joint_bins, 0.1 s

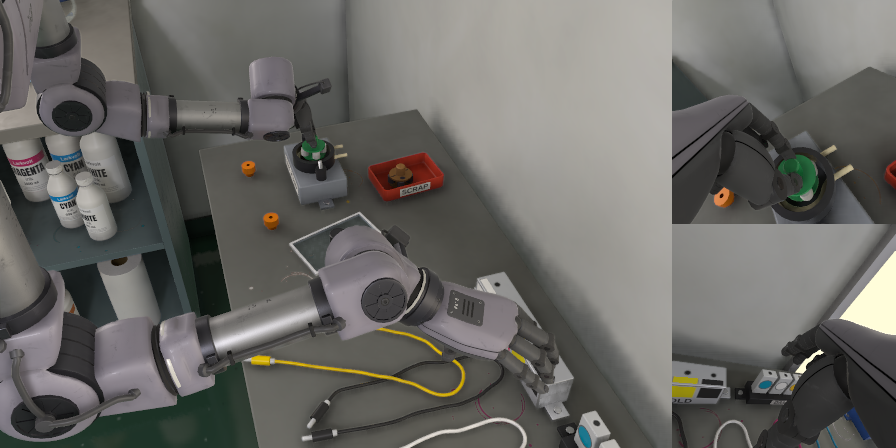R joints -7 3 105 159 50 -141, 494 -219 184, 30 -2 -95, 84 -47 27, 96, tips 15 -12 123, 26 105 124, 5 106 125, -16 106 122, -40 102 103. L joints -6 8 82 -31 -63 103, 408 425 103, 26 -4 -97, -9 -100 2, 5, tips 17 -32 124, 21 -58 125, 5 -45 62, -12 -43 55, -28 -40 51. Torso joints 761. Base. Camera 207 -662 838, 16 73 -66, 97 -26 -5

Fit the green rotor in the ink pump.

128 128 128 128 128 128 255 128 128 128 128 128 128 128 128 128 128 128 128 128 128 128 130 126 125 125 123 137 0 128 128 128 128 128 128 128 128 128 128 128 128 128 128 128 128 128 128 128
